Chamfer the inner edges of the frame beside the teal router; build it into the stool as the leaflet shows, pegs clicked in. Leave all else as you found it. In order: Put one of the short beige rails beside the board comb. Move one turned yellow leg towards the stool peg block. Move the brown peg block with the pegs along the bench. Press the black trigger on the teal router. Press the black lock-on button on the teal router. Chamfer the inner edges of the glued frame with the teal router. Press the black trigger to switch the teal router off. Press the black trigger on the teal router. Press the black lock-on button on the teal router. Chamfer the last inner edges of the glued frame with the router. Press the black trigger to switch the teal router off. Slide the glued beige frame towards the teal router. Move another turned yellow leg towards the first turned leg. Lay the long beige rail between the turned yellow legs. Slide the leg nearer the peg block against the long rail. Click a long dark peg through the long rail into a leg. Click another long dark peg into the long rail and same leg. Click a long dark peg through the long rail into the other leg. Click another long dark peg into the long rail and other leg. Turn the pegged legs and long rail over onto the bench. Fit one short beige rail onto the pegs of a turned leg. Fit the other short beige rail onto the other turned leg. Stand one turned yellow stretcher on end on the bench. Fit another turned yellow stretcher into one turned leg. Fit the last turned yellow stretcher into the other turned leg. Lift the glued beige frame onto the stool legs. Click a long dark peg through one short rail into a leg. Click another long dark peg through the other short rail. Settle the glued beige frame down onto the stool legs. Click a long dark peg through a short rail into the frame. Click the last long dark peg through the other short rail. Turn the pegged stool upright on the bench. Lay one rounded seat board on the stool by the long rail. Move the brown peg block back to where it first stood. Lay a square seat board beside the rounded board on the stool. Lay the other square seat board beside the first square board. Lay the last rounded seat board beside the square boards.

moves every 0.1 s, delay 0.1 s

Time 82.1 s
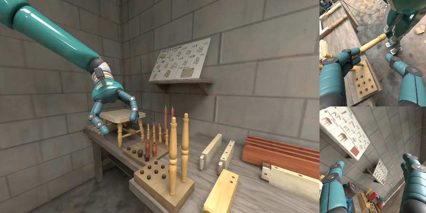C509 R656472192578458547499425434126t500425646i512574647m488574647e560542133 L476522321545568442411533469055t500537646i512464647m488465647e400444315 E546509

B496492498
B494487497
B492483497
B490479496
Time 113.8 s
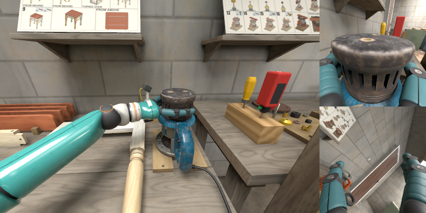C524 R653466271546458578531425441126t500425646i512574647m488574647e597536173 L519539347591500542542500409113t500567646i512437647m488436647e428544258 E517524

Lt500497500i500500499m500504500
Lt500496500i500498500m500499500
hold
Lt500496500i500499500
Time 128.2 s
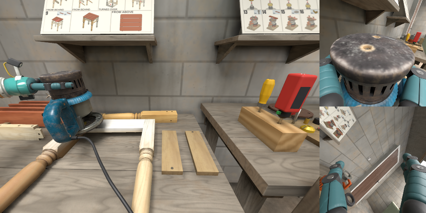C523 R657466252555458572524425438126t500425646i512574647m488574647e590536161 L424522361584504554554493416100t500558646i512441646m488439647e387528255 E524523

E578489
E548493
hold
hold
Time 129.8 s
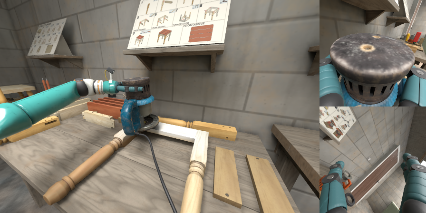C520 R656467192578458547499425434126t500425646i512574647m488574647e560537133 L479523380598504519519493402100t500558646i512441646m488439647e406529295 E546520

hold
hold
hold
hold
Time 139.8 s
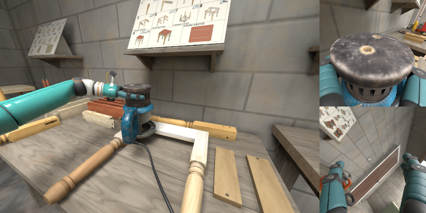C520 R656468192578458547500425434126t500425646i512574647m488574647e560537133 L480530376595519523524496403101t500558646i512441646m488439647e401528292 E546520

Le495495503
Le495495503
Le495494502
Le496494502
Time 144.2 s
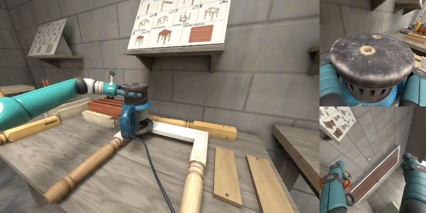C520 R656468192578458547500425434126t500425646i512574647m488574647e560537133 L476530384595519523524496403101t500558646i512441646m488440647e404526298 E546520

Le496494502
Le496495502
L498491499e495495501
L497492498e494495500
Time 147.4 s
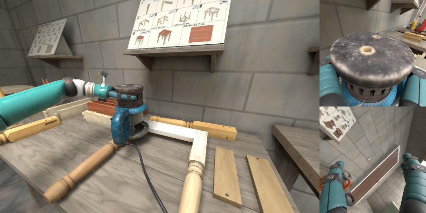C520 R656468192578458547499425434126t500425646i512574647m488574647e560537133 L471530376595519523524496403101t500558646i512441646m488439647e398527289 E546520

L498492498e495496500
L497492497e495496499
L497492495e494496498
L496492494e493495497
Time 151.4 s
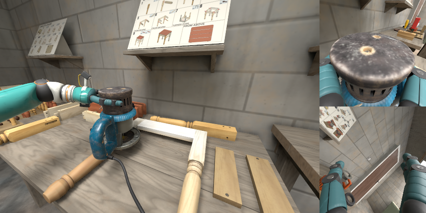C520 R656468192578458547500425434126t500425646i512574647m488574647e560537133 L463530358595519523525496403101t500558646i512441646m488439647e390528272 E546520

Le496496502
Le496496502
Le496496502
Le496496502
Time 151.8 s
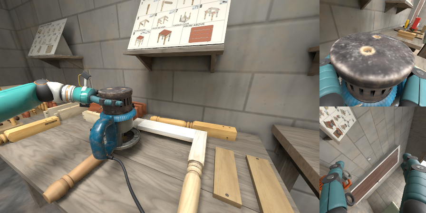C520 R656468192578458547499425434126t500425646i512574647m488574647e560537133 L463530358595519523525496403101t500558646i512441646m488439647e390528272 E546520

Le496496502
Le496496502
L500492499e496495502
L501490498e495495502
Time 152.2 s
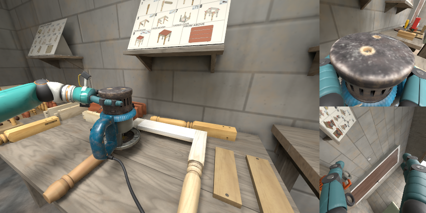C520 R656468192578458547499425434126t500425646i512574647m488574647e560537133 L463530358595519523525496403101t500558646i512441646m488439647e390528272 E546520

L503488498e495495502
L503487497e495495502
L503487497e495494502
L501489497e495494502
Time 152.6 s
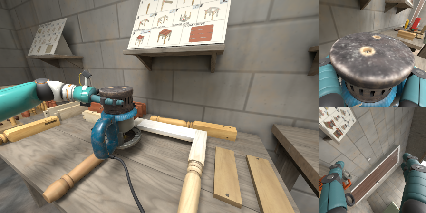C520 R656467192578458547499425434126t500425646i512574647m488574647e560537133 L464529358595519524525496403101t500558646i512441646m488439647e390528272 E546520

Le495494502
Le494494502
Le494494502
Le495495502
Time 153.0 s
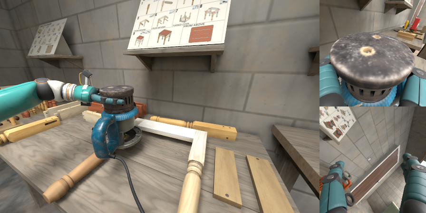C520 R656468192578458547499425434126t500425646i512574647m488574647e560537133 L465529358595519523525496403101t500558646i512441646m488439647e390528272 E546520

Le495494502
Le495494502
Le495494502
Le494494502
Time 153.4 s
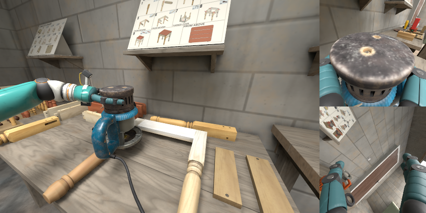C520 R656468192578458547499425434126t500425646i512574647m488574647e560537133 L465529358595519523524497403101t500558646i512441646m488439647e390528272 E546520

Le494494502
Le495495502
L499489498e495494502
L499488498e494493503
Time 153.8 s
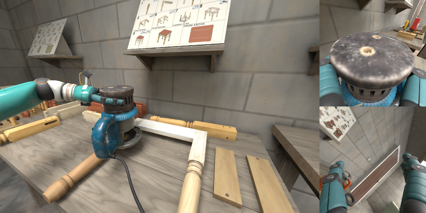C520 R656468192578458547499425434126t500425646i512574647m488574647e560537133 L465529358595519523525497403101t500558646i512441646m488439647e390528272 E546520

L499487498e493492503
L499487498e493493503
L499486498e493493503
L499486499e493492503
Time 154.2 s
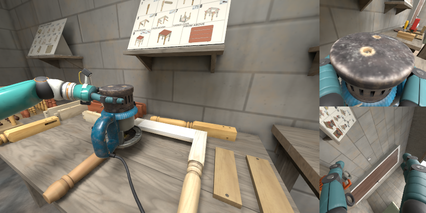C520 R656468192578458547499425434126t500425646i512574647m488574647e560537133 L465527358595519523525496403101t500558646i512441646m488439647e390527272 E546520

L499485499e493492503
L499485498e493492503
L499486498e493492502
L498486498e494493503
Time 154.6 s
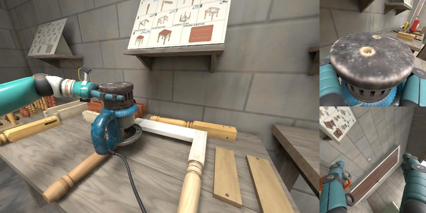C520 R656468192578458547500425434126t500425646i512574647m488574647e560537133 L465525358595519523525496403101t500558646i512441646m488439647e389526272 E546520

L498487499e494493503
L499489498e494493503
Le494493502
Le494494502
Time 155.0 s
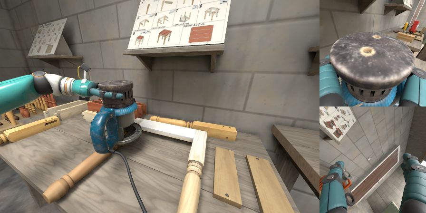C520 R656468192578458547499425434126t500425646i512574647m488574647e560537133 L465524358595519524525496403101t500558646i512441646m488439647e389526273 E546520

Le495494502
Le495494502
Le495494502
Le495494502
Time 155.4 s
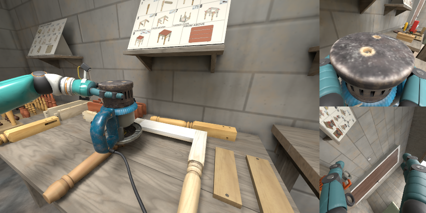C520 R656468192578458547499425434126t500425646i512574647m488574647e560537133 L465524358595519524525496403101t500558646i512441646m488439647e389526273 E546520

Le494494502
Le494494502
Le494494502
Le494494502
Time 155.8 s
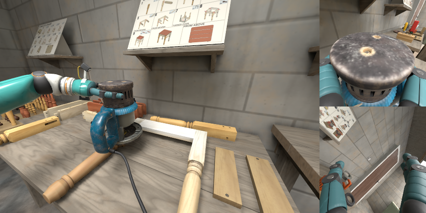C520 R656468192578458547499425434126t500425646i512574647m488574647e560537133 L465524358595519524525496403101t500558646i512441646m488439647e389526273 E546520

Le494494502
Le494494502
Le494494502
Le494494502
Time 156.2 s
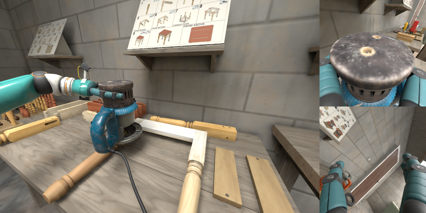C520 R656468192578458547499425434126t500425646i512574647m488574647e560537133 L465524358595519524525496403101t500558646i512441646m488439647e389526273 E546520

Le494494502
Le494494502
Le494494502
Le494494502
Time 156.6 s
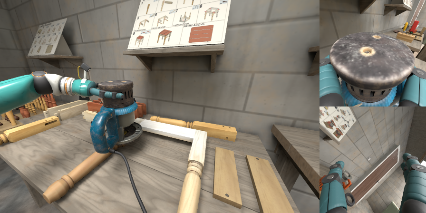C520 R656468192578458547499425434126t500425646i512574647m488574647e560537133 L465524358595519524525496403101t500558646i512441646m488439647e389526273 E546520

Le494494502
Le494494502
Le494494502
Le494494502
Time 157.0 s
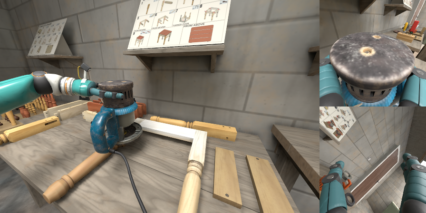C520 R656468192578458547499425434126t500425646i512574647m488574647e560537133 L465524358595519524525496403101t500558646i512441646m488439647e389526273 E546520

L499491500e495494503
L502491503e496494507
L506491507e499495512
L509492511e501495516
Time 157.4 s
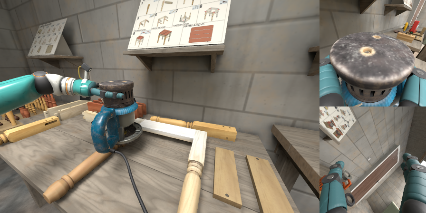C520 R656468192578458547499425434126t500425646i512574647m488574647e560537133 L465524358595519524525496403101t500558646i512441646m488439647e389526274 E546520

L510492514e502495518
L511492515e504496519
L511492515e504496519
L511491515e504495518
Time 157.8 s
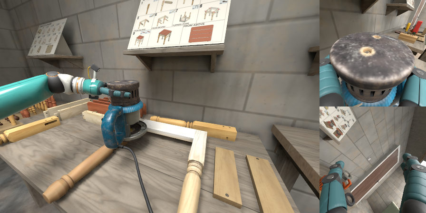C520 R656468192578458547500425434126t500425646i512574647m488574647e560537133 L470524365595519523524496403101t500558646i512441646m488439647e392527280 E546520

L511492514e505495518
L512491514500501500500e505495517
L511491514e505495517
L509492513e505495515
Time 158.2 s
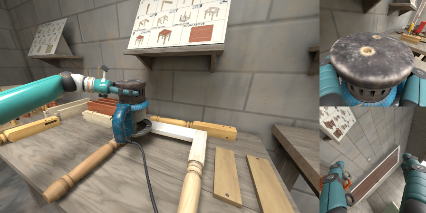C520 R656467192578458547499425434126t500425646i512574647m488574647e560537133 L476525371596518523524496403101t500558646i512441646m488439647e397527288 E546520

L507493510e504495511
L504494504e500496505
L500494500e497497501
Le496496500
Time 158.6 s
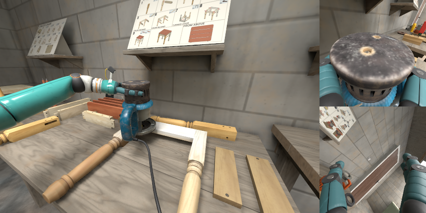C520 R656467192578458547499425434126t500425646i512574647m488574647e560537133 L479526376596518523524496403101t500558646i512441646m488439647e400527292 E546520

Le496495501
L499489499e495494501
Le495495501
Le495495501
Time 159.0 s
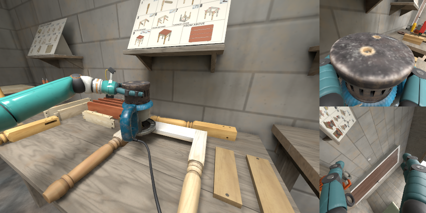C520 R656467192578458547499425434126t500425646i512574647m488574647e560537133 L479527376596518523524496403101t500558646i512441646m488439647e400527292 E546520

Le496495501
Le496495501
Le495495501
Le495495501
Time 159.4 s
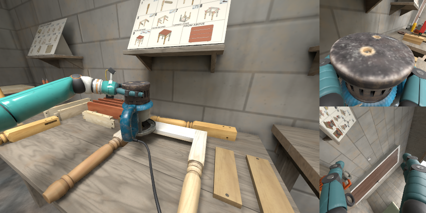C520 R656467192578458547499425434126t500425646i512574647m488574647e560537133 L479527376596518523524496403101t500558646i512441646m488439647e401527292 E546520

Le495495501
Le495495501
Le495495501
Le495495501
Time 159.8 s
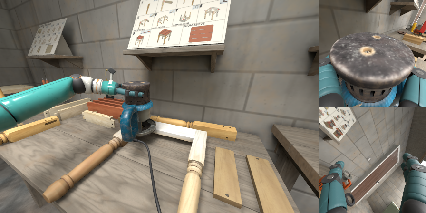C520 R656468192578458547499425434126t500425646i512574647m488574647e560537133 L479527376596518523524496403101t500558646i512441646m488439647e401527292 E546520

Le495495501
Le495495501
Le495495501
Le495495501
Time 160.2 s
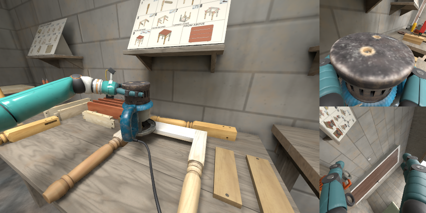C520 R656468192578458547499425434126t500425646i512574647m488574647e560537133 L479527376596518523524496403101t500558646i512441646m488439647e400527292 E546520

Le495495501
Le495495501
Le495495501
Le495495501
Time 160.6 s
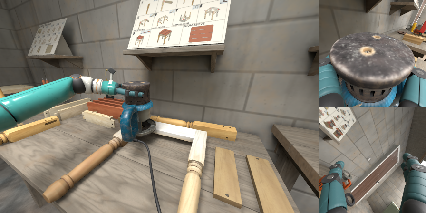C520 R656468192578458547499425434126t500425646i512574647m488574647e560537133 L479527376596518523524496403101t500558646i512441646m488439647e400527292 E546520

Le495495501
Le495495501
Le495495501
Le495495501
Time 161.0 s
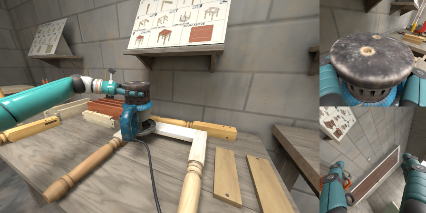C520 R656468192578458547499425434126t500425646i512574647m488574647e560537133 L479527376596518523524496403101t500558646i512441646m488439647e400527292 E546520

Le495495501
Le495495501
Le495495501
L499490499e495495501
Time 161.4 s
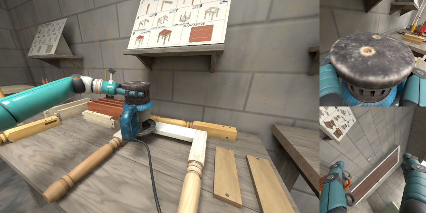C520 R656468192578458547499425434126t500425646i512574647m488574647e560537133 L479527376596518523524496403101t500558646i512441646m488439647e400527292 E546520

L497491499e495495501
L496492500499500501500e494495500
L495493500e495495500
L495493500500500502500e495495501
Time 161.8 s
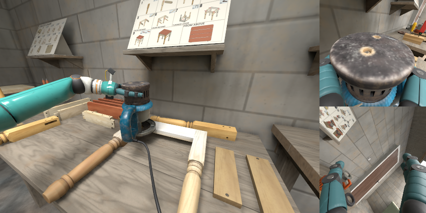C520 R656467192578458547499425434126t500425646i512574647m488574647e560537133 L479528376596519523524496403101t500558646i512441646m488439647e400527292 E546520

L496493500e495495501
L497493500e495495501
L498493499499500501500e496495501
L498493499e497496501
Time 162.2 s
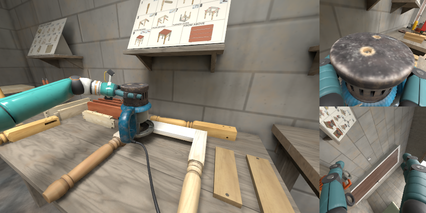C520 R656467192578458547499425434126t500425646i512574647m488574647e560537133 L477529377595520523524497403101t500558646i512441646m488439647e400527292 E546520

Le497496501
L499492499e496496501
Le496496501
Le496496501
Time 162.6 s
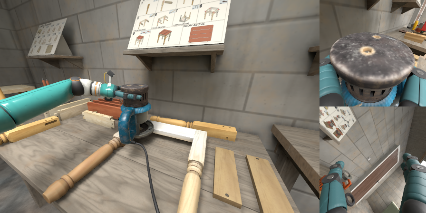C520 R656468192578458547499425434126t500425646i512574647m488574647e560537133 L477530377595520524525496403101t500558646i512441646m488439647e400528291 E546520

Le496496501
Le496496501
Le496496501
Le496495500
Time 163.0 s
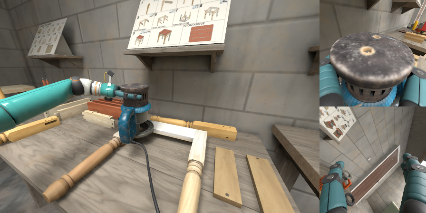C520 R656467192578458547500425434126t500425646i512574647m488574647e560537133 L477530377595520523525496403101t500558646i512441646m488439647e400527292 E546520

Le496495500
Le496495500
Le496495500
Le496495501
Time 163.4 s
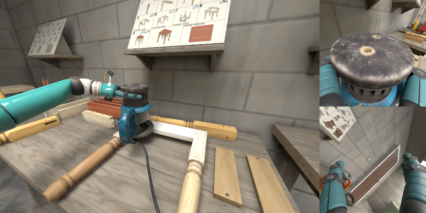C520 R656467192578458547499425434126t500425646i512574647m488574647e560537133 L477530377595520523525496403101t500558646i512441646m488439647e400527292 E546520

Le496495501
Le496496501
Le496496501
Le496496501
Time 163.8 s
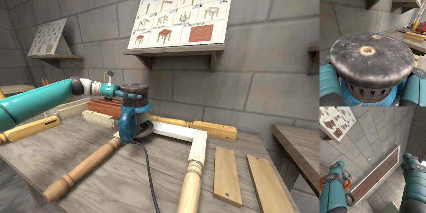C520 R656467192578458547499425434126t500425646i512574647m488574647e560537133 L477530377595520523525496403101t500558646i512441646m488439647e400527292 E546520

Le496496500
Le496496500
Le496496500
Le496496500
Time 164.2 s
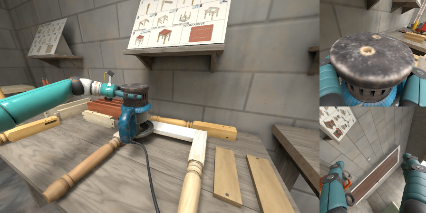C520 R656467192578458547499425434126t500425646i512574647m488574647e560537133 L477530377595520523525496403101t500558646i512441646m488439647e400527292 E546520

Le496496500
Le496496500
Le496496500
Le496496500
